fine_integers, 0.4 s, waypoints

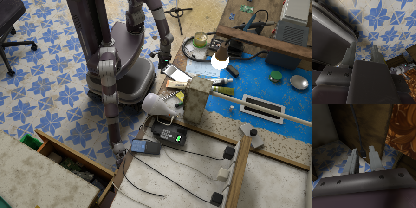R 424 -710 304, 75 -64 -16, -62 -77 15, 28. L 336 -37 451, -3 -24 -97, 61 -77 17, 40. Camera 702 -1070 1771, -19 50 -85, 93 37 1
42391,-70999,30403,19713,-5550,15900,2781,33650,-3668,45129,27641,9387,-1614,4011

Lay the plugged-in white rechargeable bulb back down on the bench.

42003,-70477,30915,19710,-5550,15901,2781,33643,-3666,45125,27640,9388,-1616,4011
